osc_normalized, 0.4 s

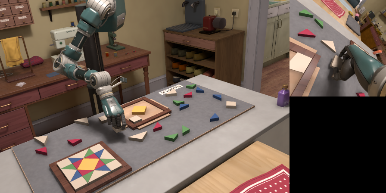R 233 -551 51, 0 0 -100, 69 -73 0, 24, tips 16 20 106, 16 74 108, 6 44 66, -10 41 59, -21 41 54. Base. Camera 631 -1502 664, -25 87 -42, 97 23 -9

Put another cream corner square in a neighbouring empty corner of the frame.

[0.290, 0.467, 0.056, 0.008, 0.006, 0.049, 0.80, 0.000, 0.000, 0.000, 0.000, 0.000, 0.000, 0.000, 0.000, 0.000, 0.000, 0.000, 0.000, 0.000, 0.000, 0.000, 0.000, 0.000, 0.000]
